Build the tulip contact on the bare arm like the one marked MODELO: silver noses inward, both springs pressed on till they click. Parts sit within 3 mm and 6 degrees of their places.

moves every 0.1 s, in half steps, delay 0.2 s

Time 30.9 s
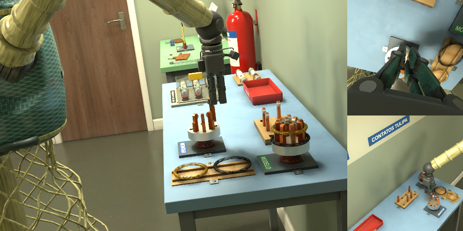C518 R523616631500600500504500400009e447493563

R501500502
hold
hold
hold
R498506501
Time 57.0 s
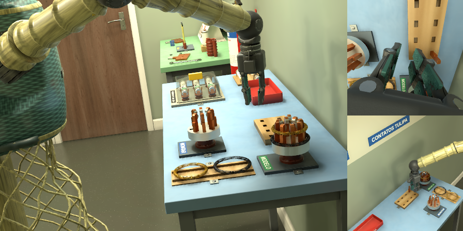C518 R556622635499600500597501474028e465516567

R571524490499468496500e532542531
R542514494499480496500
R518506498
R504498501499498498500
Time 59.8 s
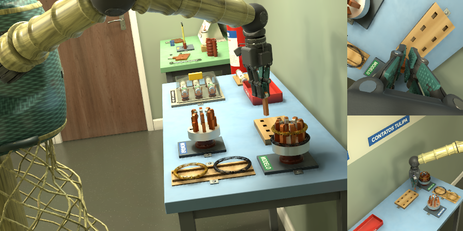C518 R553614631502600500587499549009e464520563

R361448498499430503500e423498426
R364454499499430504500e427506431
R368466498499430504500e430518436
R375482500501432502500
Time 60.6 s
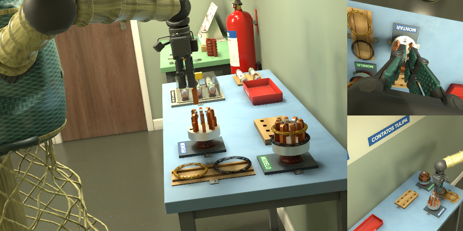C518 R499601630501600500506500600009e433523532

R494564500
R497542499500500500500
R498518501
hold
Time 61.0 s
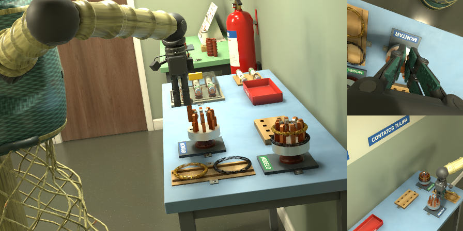C518 R495615630500600500496500600009e433529530

hold
hold
R501506502
R503514503
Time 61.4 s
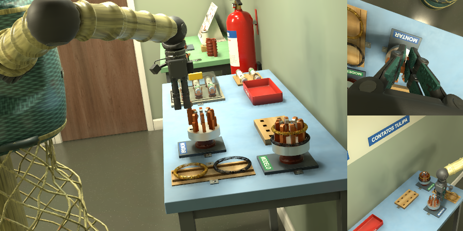C518 R495616630500600500496500600009e433529531

R503516503
R501512502
R498512501
R498512501
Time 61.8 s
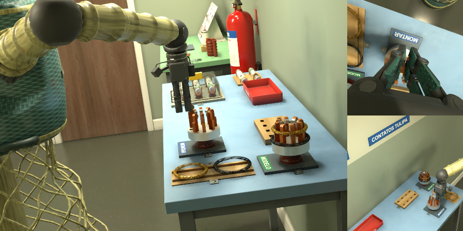C518 R496619630500600500496500600009e435529531

R499516503
R501518502
R501518502
R501514502
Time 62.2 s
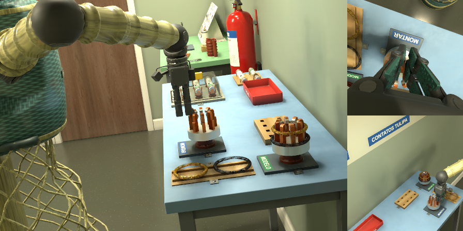C518 R496623630500600500496500600009e435530532

hold
hold
hold
R498500501499500498510
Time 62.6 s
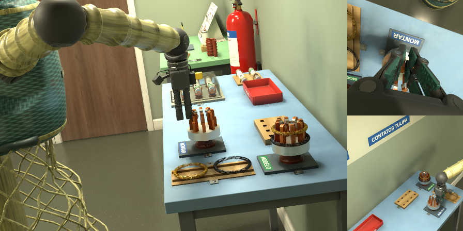C518 R496625630499600500497500600009e436530532

R500500500499500498506
hold
hold
R499492503
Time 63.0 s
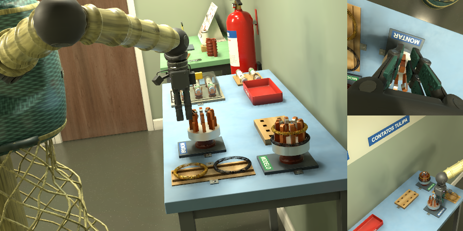C518 R496625630500600499497501600015e436530532

R499478503
R500464500500502500500e488500491
R499454498500506500500
R505462490500522500540
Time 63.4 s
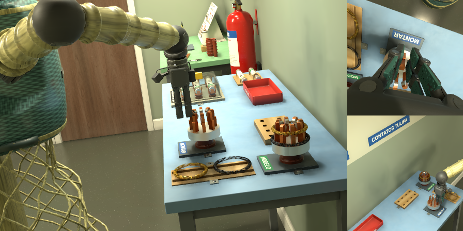C518 R496622630500600499497501600015e436530532

R515480478500546500540
R526496461501570502540
R537500442501590502540e476516481
R544504431500600500540e476520481
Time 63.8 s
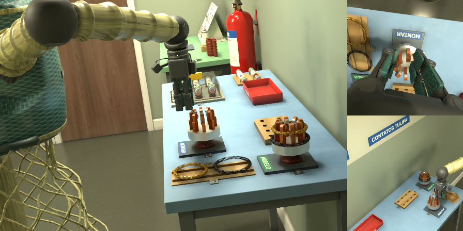C518 R498616627500600500522500598044e432529530

R545512429500604500540e479518484
R545526431500604500524e485518486
R547542430498602501500e492520490
R547556428498602501500e497522492
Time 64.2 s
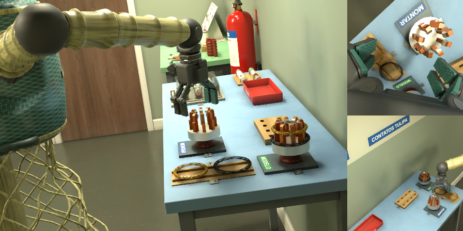C518 R507618611500600501583500556112e427533526

R547562428500602500500e501520496
R545566429500604500500e506518500
R544566431498604501500e509516501
R538564440498600501500e515514505
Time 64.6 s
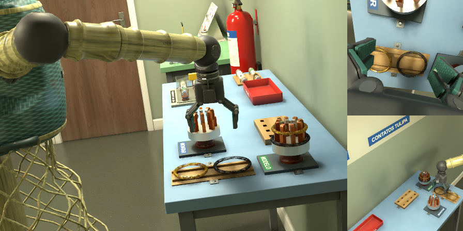C518 R518630595499600501598501481112e426537524

R530560453497596499500e515512505
R522548471497582499500
R510532486499556498500
R503516497499530498500
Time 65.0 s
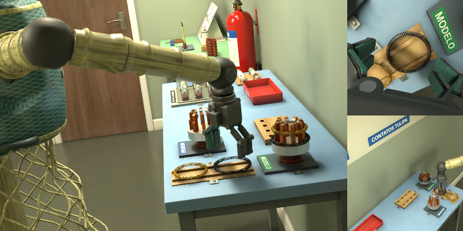C518 R525644583499600500559501419112e429541525

R498504501500512500500
hold
hold
hold
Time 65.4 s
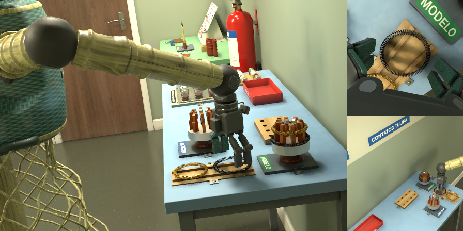C518 R526647582500600500541500409112e431541526

R498506501
R496512499
R497518499
R498520501
R499518503
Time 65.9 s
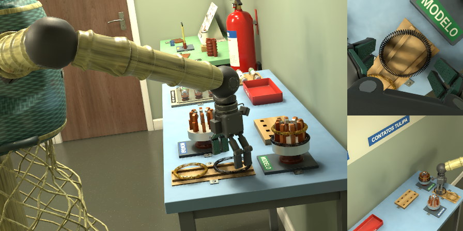C518 R526649582500600500542500409112e431541526

R501514502
R501508502
R498502501499500498460
R498500501499500498460
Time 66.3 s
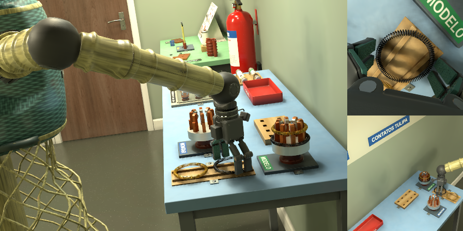C518 R526653582500600500542500409112e433542527

R498500501500500500460
R499500503500500500490
R501498502500500500490
R500486500500500500490
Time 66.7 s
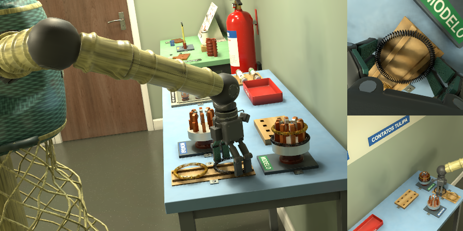C518 R526653582500600500542500409107e432542527

R499468503
R494438513e482492491
R490412527e480484492
R483400548e487474498
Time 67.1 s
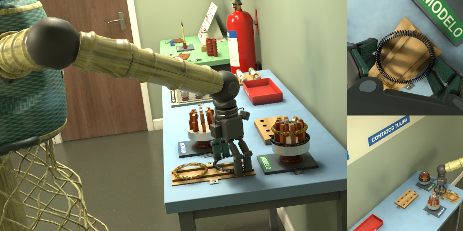C518 R526650582500600500541500409107e431541526

R478398569e496466506
R471418587e507464513
R467440599e523464524
R466468601e535464532
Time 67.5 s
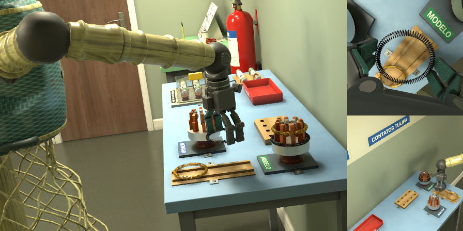C518 R522630591501600500541500409107e428536525

R468488601501500502500e541466537
R467498599e544472540
R468500594e541474538
R474500577e535478534
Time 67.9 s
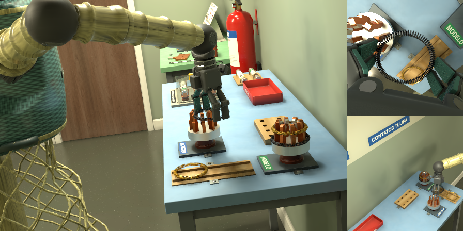C518 R516622612500600499541499409107e434528531

R480500558e526484527
R489500534
R495500515
hold
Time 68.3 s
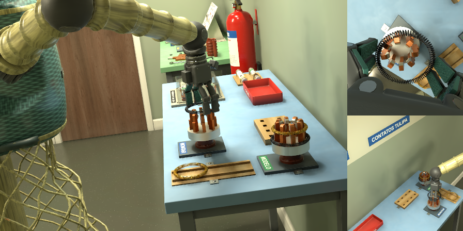C518 R510622629500600499541499409107e441523538

hold
R501498502
hold
R501500502
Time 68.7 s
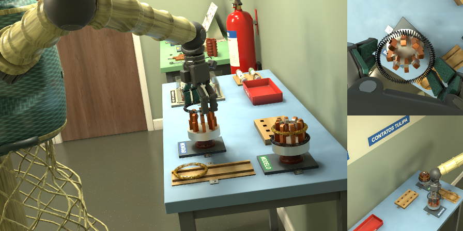C518 R509622631500600500541500409107e442523539

R500508500
R500518500
R501528502
R499532503
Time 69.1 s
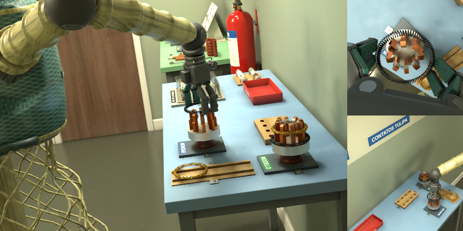C518 R510623631500600500541500409107e443523540

R498530501
R498524501e510514503
R500524500
R500526500
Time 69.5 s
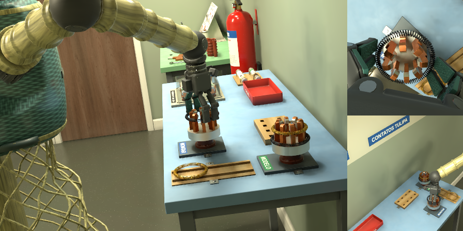C518 R509630631500600500541500409107e445524541

R501526502
R499524503
R498518501
R500512500
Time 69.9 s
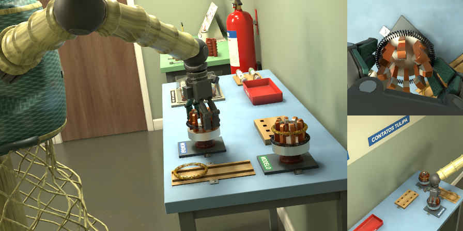C518 R510636631500600500541500409107e447526541

R501506502
R501502502
hold
hold
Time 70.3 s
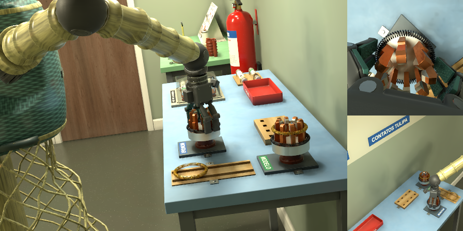C518 R509638631500600500541500409107e448527542

R500498500500500500510
hold
hold
R499500503
R499494503
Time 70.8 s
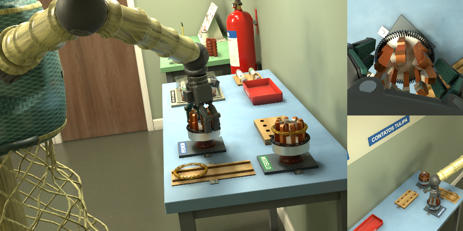C518 R510638631500600500541500409112e447527542

R498480501
R498474501e492496494
R498474501e492498494
R500484500e495498498
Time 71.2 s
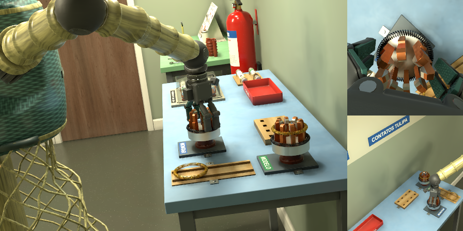C518 R509636631500600500541500409112e447526542

R500492500e498500501
hold
hold
R499500503500500500477
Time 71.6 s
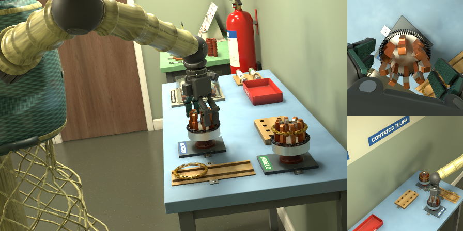C518 R509633631500600500541500409112e445526541

hold
hold
R500500500
R500502500
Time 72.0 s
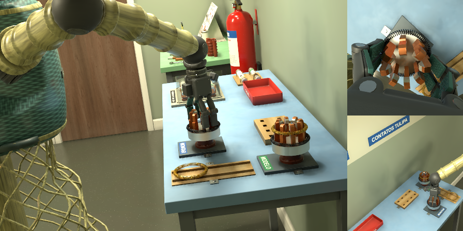C518 R509633631500600500541500409088e446526541

R500504500
R500506500
R499506503
R499504503
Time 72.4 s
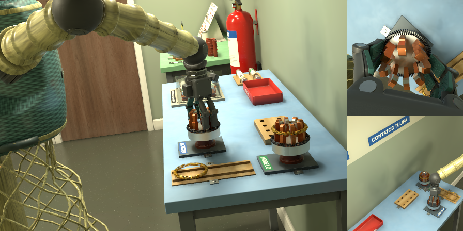C518 R509634631500600500541500409089e446526541

hold
hold
R500512500
R500520500
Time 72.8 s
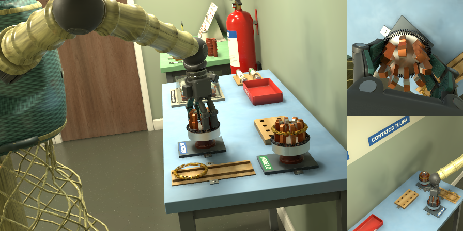C518 R509634631500600500541500409089e446526541

R500526500
R500530500
R500534500
R499536498
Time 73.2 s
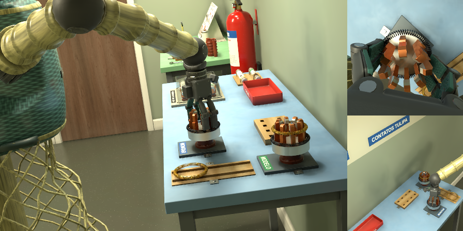C518 R509634631501600500541499409091e447526542

hold
hold
R500520500503500501510
R500502500e495508493
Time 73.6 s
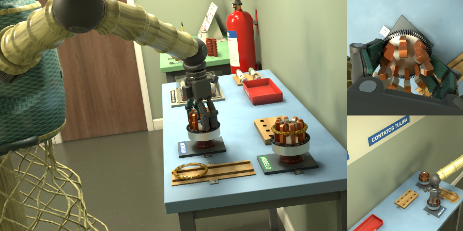C518 R509635631501600499541499409092e447526542

R501468497e485498488
R499426498502500499508e473482484
R494426494500500500500e470482481
R490450482
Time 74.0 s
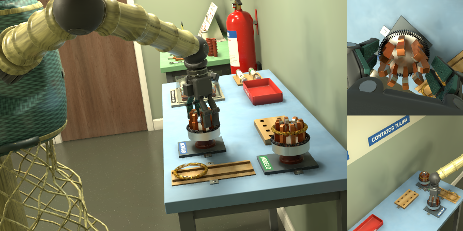C518 R510631630500600500541500409106e446526541

R490478459
R485496440
R479500423e438544444
R476500415
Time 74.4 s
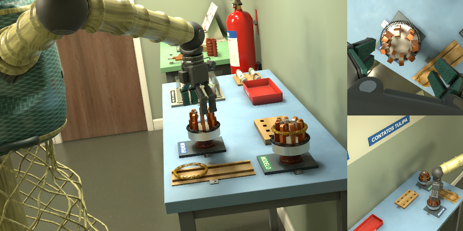C518 R508621624500600500541500409112e438524535

R475508411
R475522411
R477548411
R477574412
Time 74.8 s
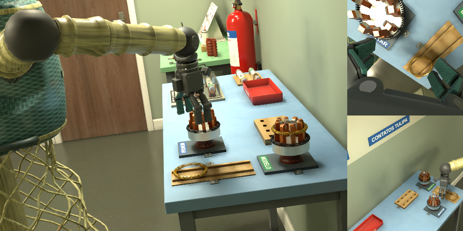C518 R503623605500600500541500409112e422535522

R478590421
R482592432
R487570452
R492542471
